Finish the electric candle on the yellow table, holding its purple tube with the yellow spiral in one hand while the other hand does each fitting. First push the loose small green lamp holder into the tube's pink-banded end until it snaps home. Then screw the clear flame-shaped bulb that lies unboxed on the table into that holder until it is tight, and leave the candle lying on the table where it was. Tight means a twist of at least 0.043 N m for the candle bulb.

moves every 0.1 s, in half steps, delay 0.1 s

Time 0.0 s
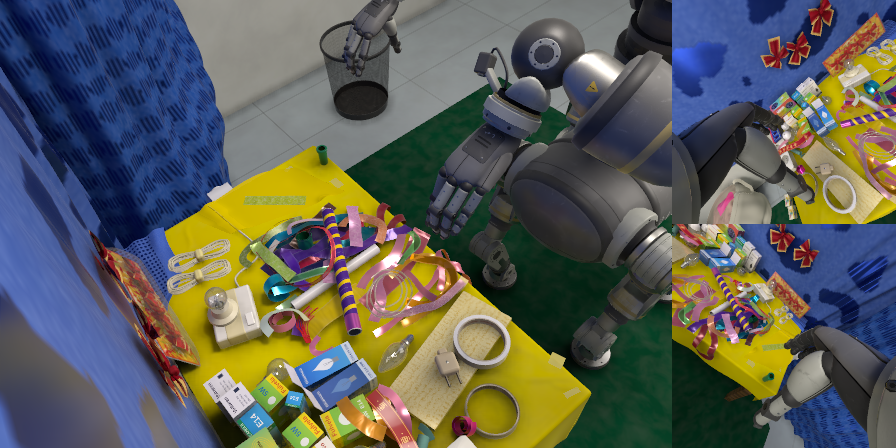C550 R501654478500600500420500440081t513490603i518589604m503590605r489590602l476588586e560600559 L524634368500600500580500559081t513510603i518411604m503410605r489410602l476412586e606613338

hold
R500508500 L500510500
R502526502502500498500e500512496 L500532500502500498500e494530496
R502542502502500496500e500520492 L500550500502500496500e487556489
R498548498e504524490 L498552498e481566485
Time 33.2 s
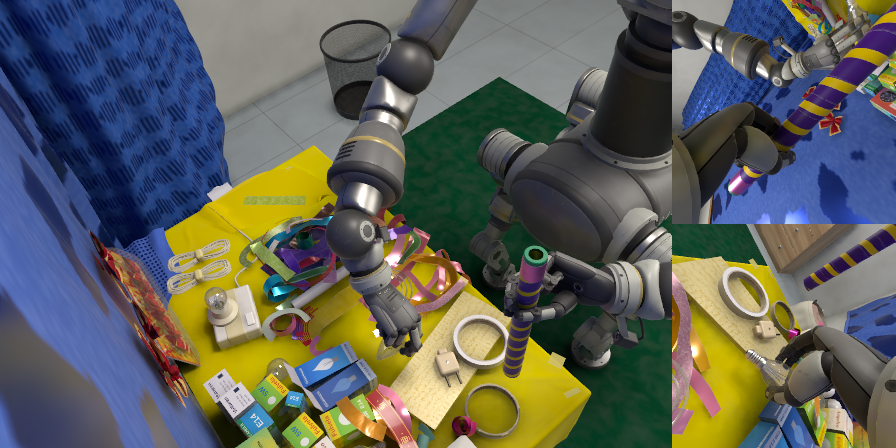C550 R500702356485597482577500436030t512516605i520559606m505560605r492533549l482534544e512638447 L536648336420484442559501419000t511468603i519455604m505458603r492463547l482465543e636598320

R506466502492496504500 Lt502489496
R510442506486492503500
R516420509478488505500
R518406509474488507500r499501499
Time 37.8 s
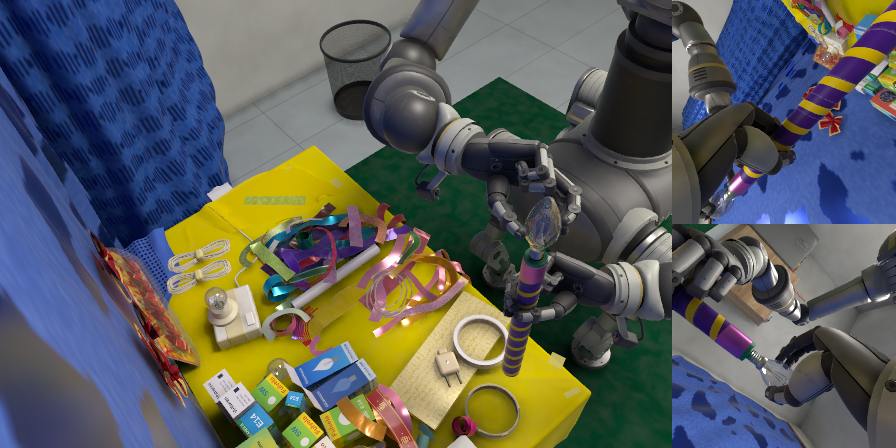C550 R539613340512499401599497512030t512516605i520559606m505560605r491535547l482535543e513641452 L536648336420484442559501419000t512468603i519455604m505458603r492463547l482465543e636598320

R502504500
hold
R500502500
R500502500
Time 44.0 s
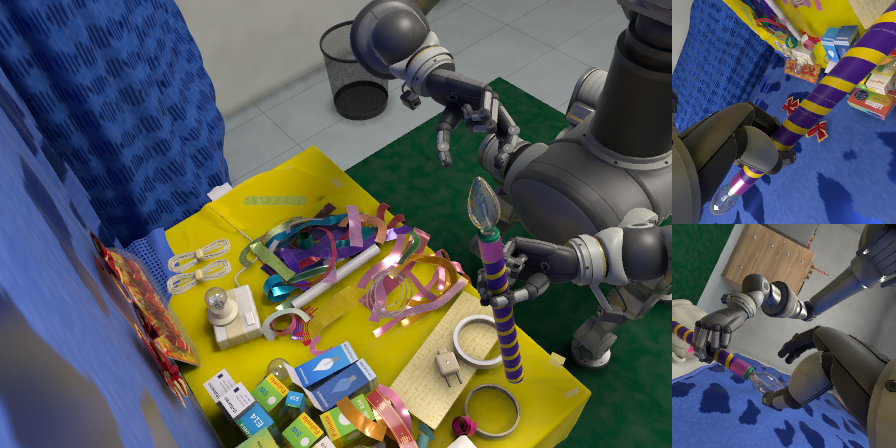C550 R525618373491533406599490487048t512509605i520570606m505570605r491534555l482533549e504638485 L530651343427482434568472432000t512468603i519455604m505458603r492463547l482465543e627602320

R422502540523462483500 L474504533473484481500
R424502538523460483500 L474502535473484481500
R422502538523460483500 L474500537473484481500t500490496
R422504538523462483500 L474500539473484481500
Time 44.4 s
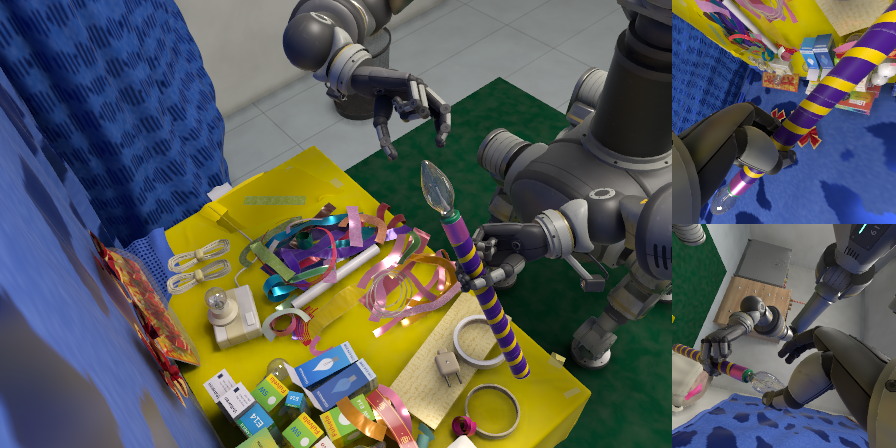C550 R508619381522547414597477512048t512509605i520570606m505570605r491534555l482533549e496630483 L524652350433479429570450449000t512468603i519455604m505458603r492463547l482465543e614607321

R422506538523462485500e464448456 L474498541473484481500e423522524
R426506536521462487500e466444450 L476496539475484481500e420520528
R430504533521466487500e475450443 L476496537475484483500
R445506525519472489500e483456447 L480496533479486485500
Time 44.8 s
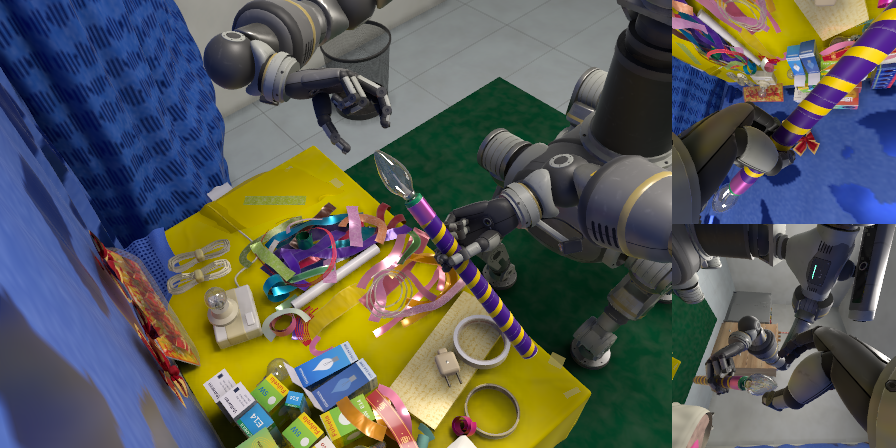C550 R492620390550555433586463535048t512509605i520570606m505570605r491534555l482533549e489620473 L519651358438474426566431469000t512467602i519455604m505458603r492463547l482465543e598612326

R461506518512480493500e480448467 L485496527485490489500
R475504513508486496500e477438487 L491496518490494494500
R486502509e484454497 L496498508494496496500
Re494484502
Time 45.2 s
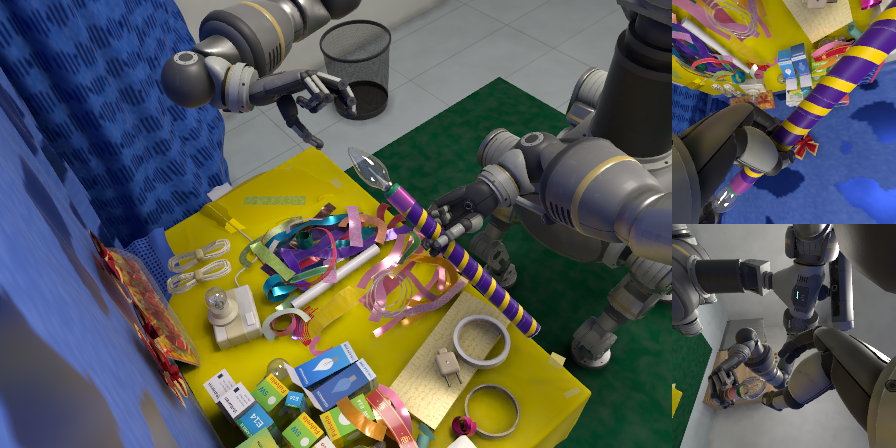C550 R483621395564557448577454544048t512509605i520570606m505570605r491534555l482533549e485608465 L516651364441470425561423483000t511467602i519455604m505458603r492463547l482465543e588615331

R500502500502500500500
hold
hold
hold
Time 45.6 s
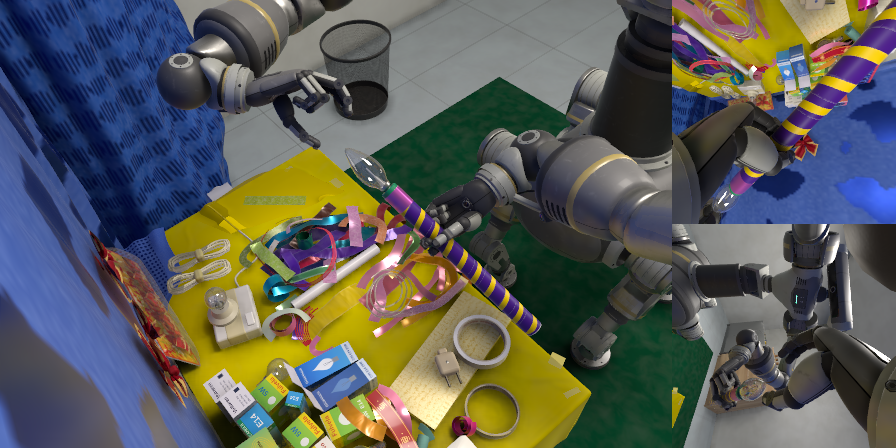C550 R483621395564557449577453544048t512509605i520570606m505570605r491534555l482533549e484606465 L515651364441470425560422484000t511467602i519455604m505458603r492463547l482465543e587615332

R500500500
hold
R502500498 Lt502491497
hold
hold
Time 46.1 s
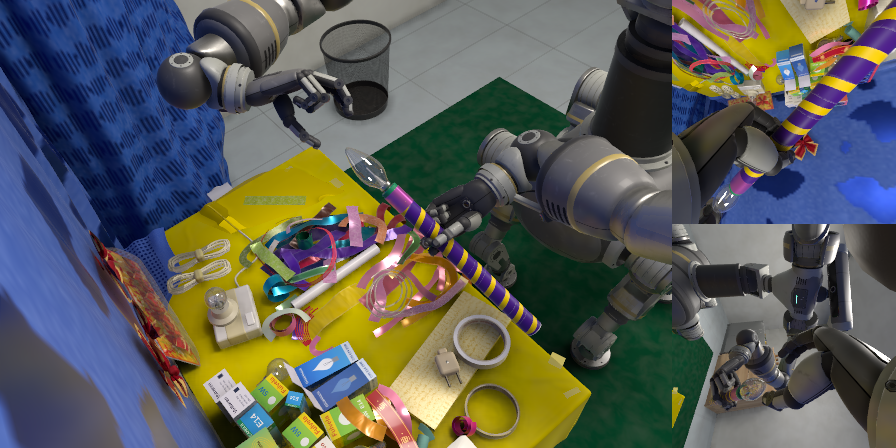C550 R483621395564557449577453544048t512509605i520570606m505570605r491534555l482533549e484606465 L515651364441470425561422484000t512467602i519455604m505458603r492463547l482465543e587615332

R500502498
R508510490
R521520479500498498500
R530530469
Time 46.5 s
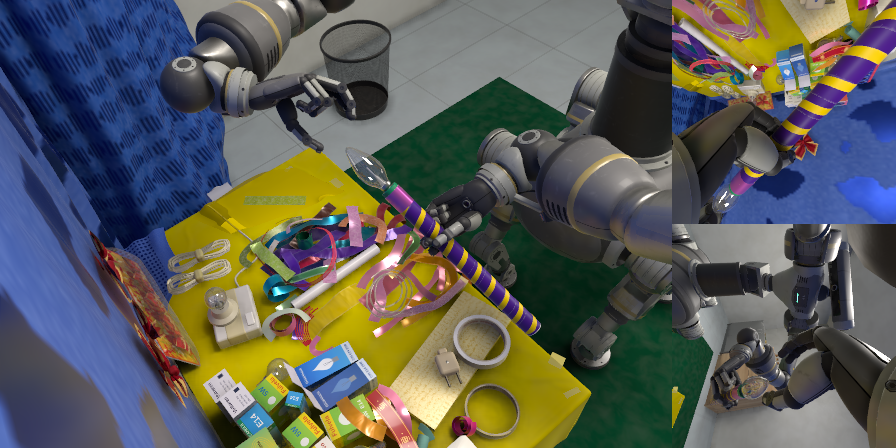C550 R484623394564557449577453544048t512509605i520570606m505570605r491534555l482533549e484607465 L515651364441470425561422484000t512468603i519455604m505458603r492463547l482465543e587615332

R534534466502498498500
R534532470
R531526474
R525522479e506508490
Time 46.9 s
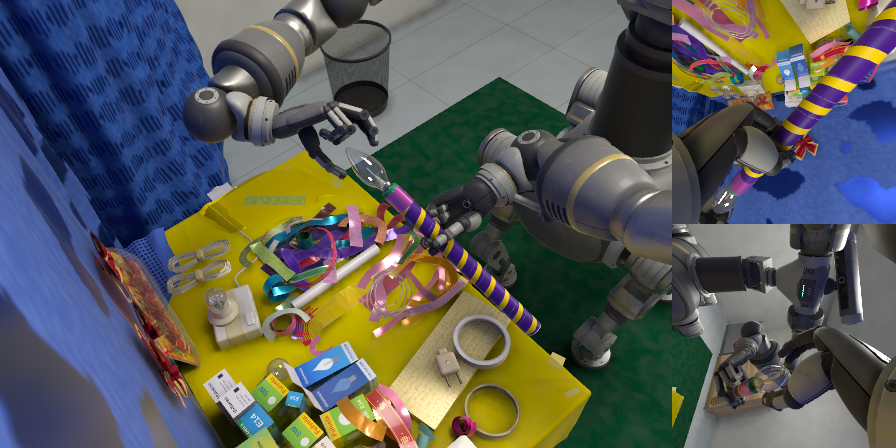C550 R491629387566557451575452545048t512509605i520570606m505570605r491534555l482533549e487611460 L515651364441470425560422484000t512468603i519455604m505458603r492463547l482465543e587615332

R521518483e504506492
R512510491e502504496
hold
hold
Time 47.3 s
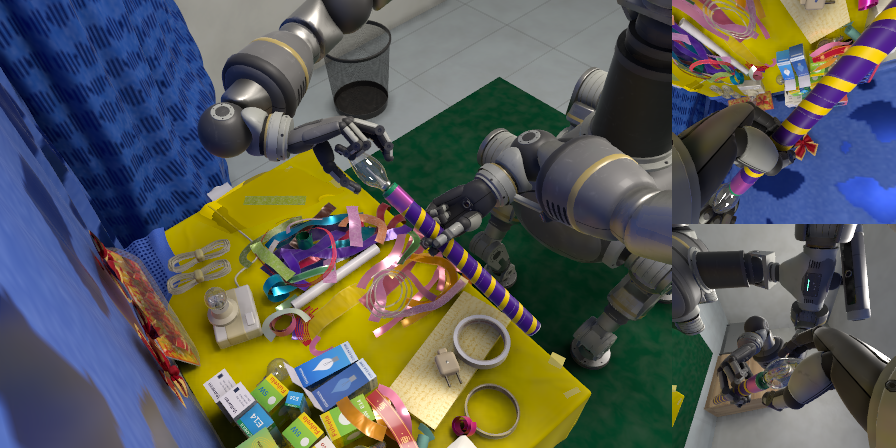C550 R495633384566557451575452545048t512509605i520570606m505570605r491534555l482533549e488613458 L515651364441470425560422484000t512468603i519455604m505458603r492463547l482465543e587615332

Rt500501500i500499500m500498500
Rt500504500i500496500m500495500
Rm500495500
Rt500504500i500495500m500494500
Rt500504500i500495500m500494500
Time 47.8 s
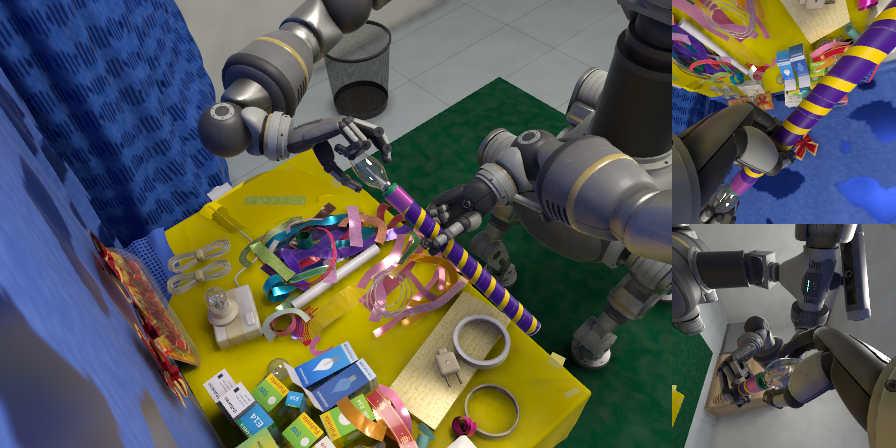C550 R495633384566557451575452545041t512512605i520566606m505565606r491534555l482533549e488613458 L515651364441470425561422484000t512468603i519455604m505458603r492463547l482465543e587615332

Rt500504500i500494500m500494500
Rt500505500i500494500m500494500
Rt500505500i500494500m500494500
Rt500501500i500494500m500499500
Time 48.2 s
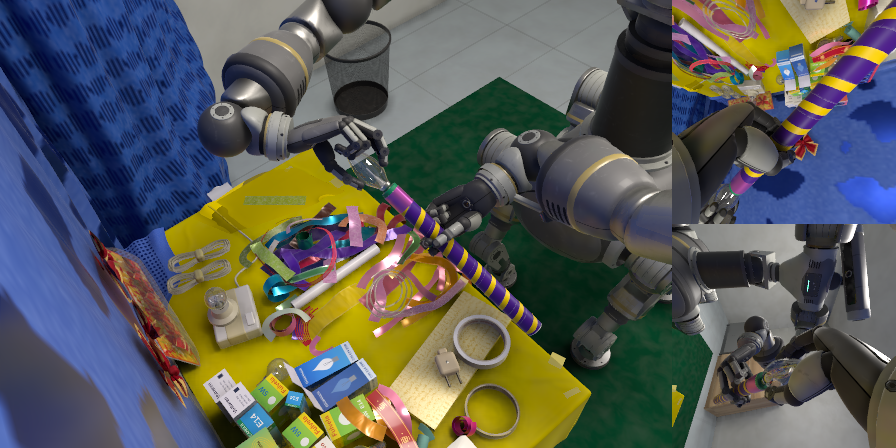C550 R495633384566557451575452545031t513516605i520560606m505559606r491534555l482533549e488613459 L515651364441470425560422484000t512468603i519455604m505458603r492463547l482465543e587615332

Rt500505499i500497499m500498499
Rt501511498i499496499m500496498r500500498l501500499
Rt501517496i499495498m500493497l501500498 Li499508497m500504498
R500500500502502498500i499493498r500500497
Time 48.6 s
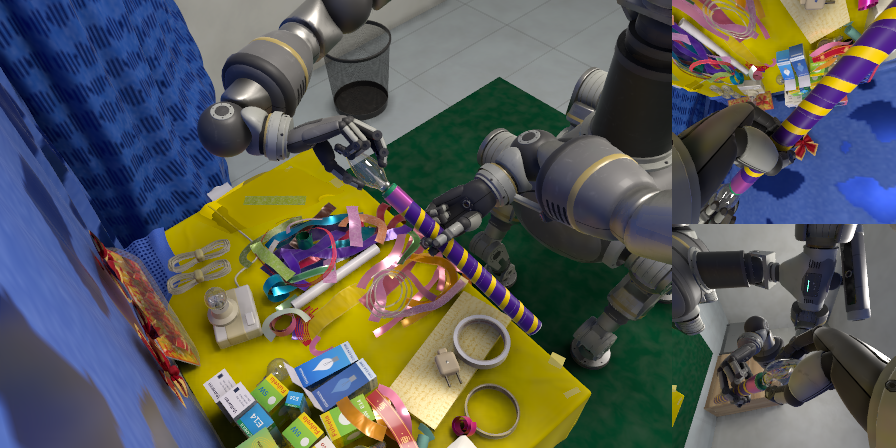C550 R495633384566557451575452545029t513516605i520558606m505558605r491534554l482533549e488613459 L515651364441470425561422484000t512468603i519455604m505458603r492463547l482465543e587615332

R500500500515514487500t501516497i499492498m499492498l500500498
R500500500531528476500r500500498l500500498
R500500502548542462500t502515497r500500498
R500500500560552455500 L500500500
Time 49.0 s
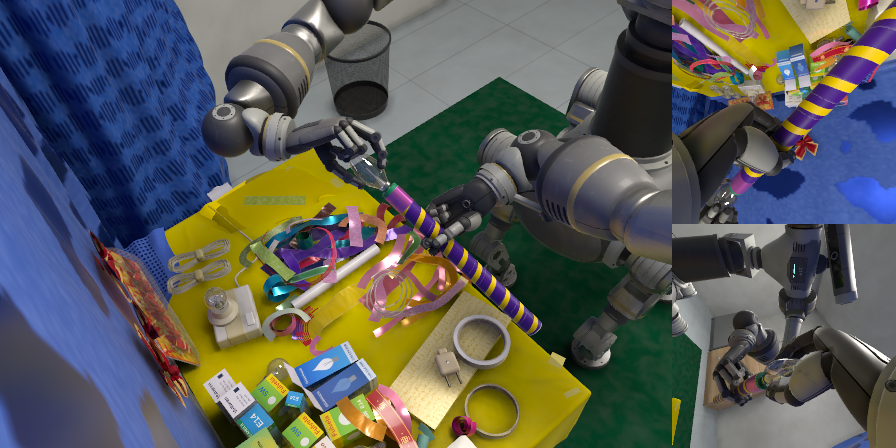C550 R495633384566557450573437525028t512517605i520558605m505557606r492534552l482533546e488615461 L515651364441470425561422484000t512468603i519455604m505458603r492463547l482465543e587615332

R500502500565556451500r500500498l500501498e524556571
R500500500565556449500e536566574
R500500502565556449500
R500498500565556449500r500501498l500501498
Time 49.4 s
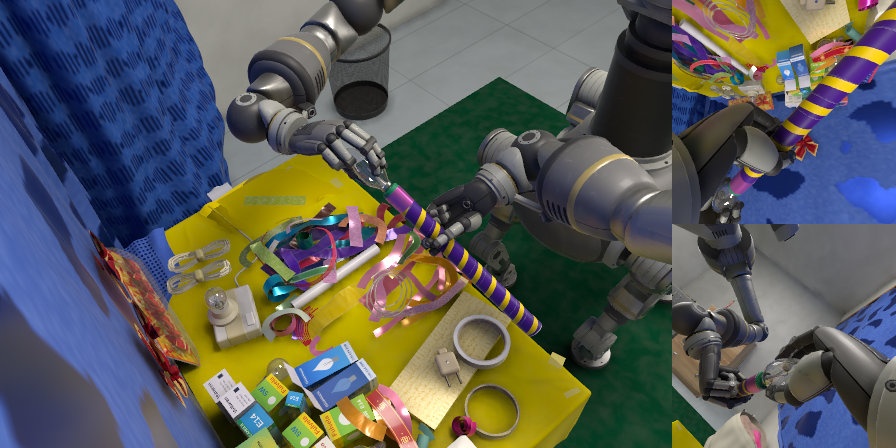C550 R495633384566557451543418462028t512517605i520558605m505557606r492534550l482534545e493625476 L515651364441470425560422484000t512468603i519455604m505458603r492463547l482465543e587615332

R500498500565558449500
R502502500565558451500
R500502500560554453500
R500500500556550455500r500501499
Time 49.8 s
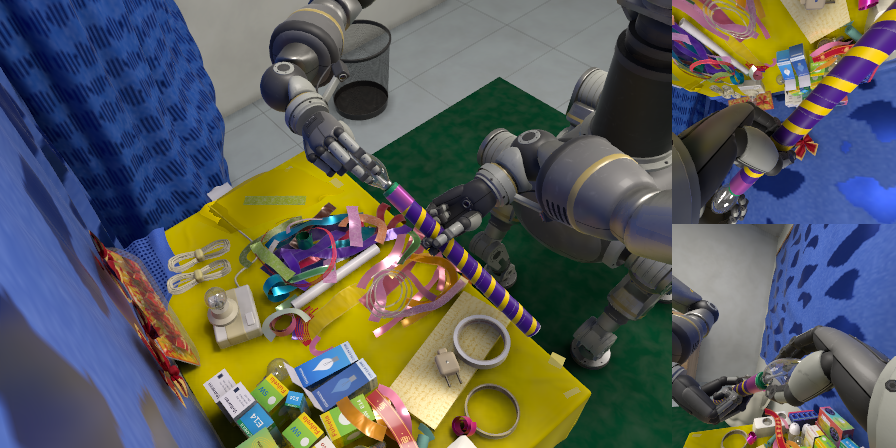C550 R495633384565557451490442419028t512517605i520558605m505557606r492535548l482535543e493623495 L515651364441470425561422484000t512468603i519455604m505458603r492463547l482465543e587615332

R500498500548542462500
R500500500540536470500
R500500498535532472500e468408502
R500500498533530472500
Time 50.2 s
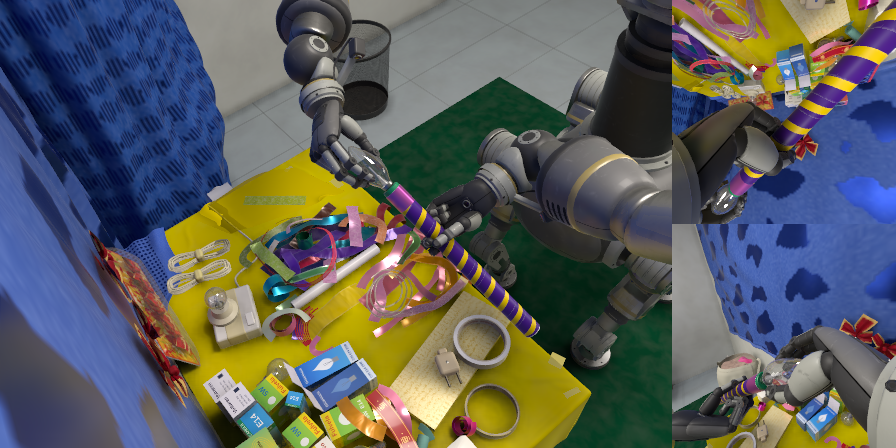C550 R495633384566557451454478414028t512517605i520558605m505557606r492536547l482535543e487607502 L515651364441470425561422484000t512468603i519455604m505458603r492463547l482465543e587615332

R500500500533528474500
R500502502531526476500
R500500500531526478500
R500500500531526478500e493468486
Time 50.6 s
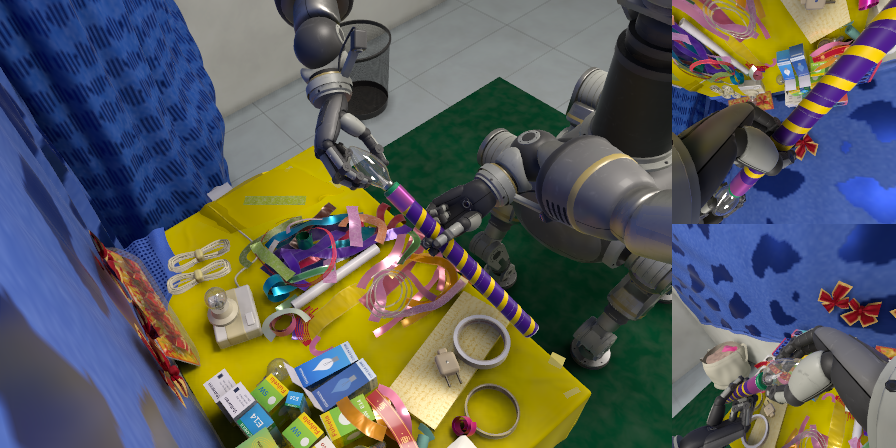C550 R496633384566557451436508423028t512517605i520558605m505557606r492536547l482535543e482587500 L515651364441470425561422484000t513468603i519455604m505459603r492463547l482465543e587615332

R498500500535532472500
R498502500550544460500
R498498498560554455500
R500500498565558451500e489464443
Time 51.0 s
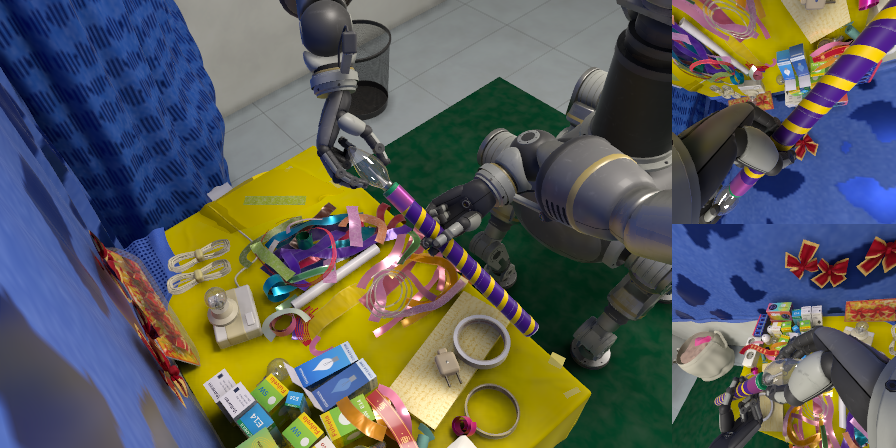C550 R495633384566557451425546452028t512517605i520558605m505557606r492536547l482535543e480582495 L515651364441470425561422484000t513468603i519455604m505459603r492463547l482465543e587615332

R500500500567558449500
R500500500567556449500
R500500500560552455500
R500500500552544463500e501482442
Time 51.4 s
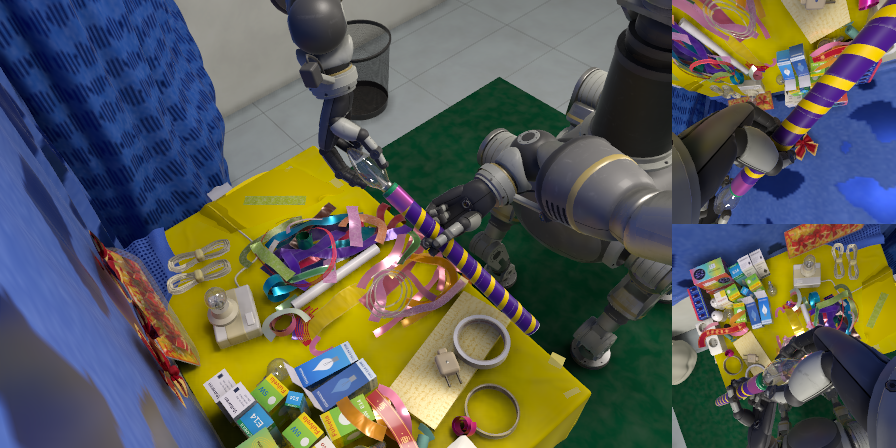C550 R495633384566556450442580514028t512517605i520558605m505557606r492536547l482535543e478575482 L515651364442470425561422484000t512468603i519456604m505459603r492463547l482465543e587615332

R500500500537530472500
R502498500519514487500
R502500502504504496500t501509498i499495499m501496498
R498500500t500502500i500499500m500499500
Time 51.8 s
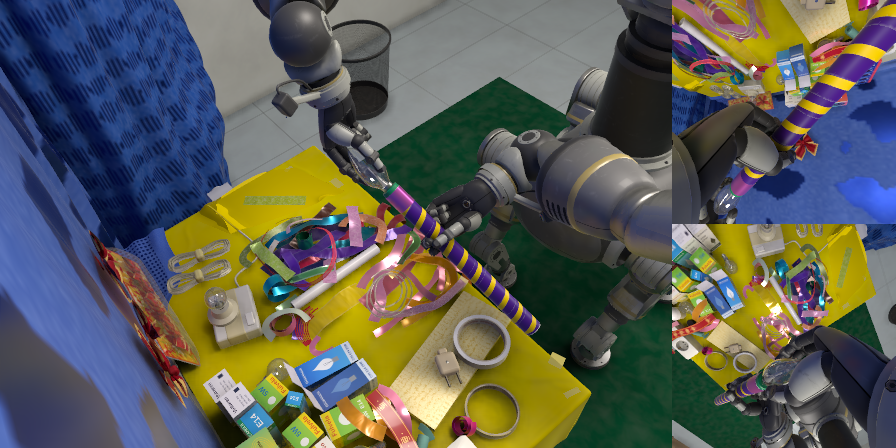C550 R496633384566557451461582542028t512517605i520558605m505557606r492536547l482535543e479573473 L515651364441470425561422484000t512468603i519456604m505459603r492463547l482465543e587615332

Rt500499500i500501500m500501500
hold
Rt500499500i500501500m500501500
Ri500501500m500501500
Rt500496500i500504500m500504500
Rt500494500i500507500m500509500r500498502l500500501
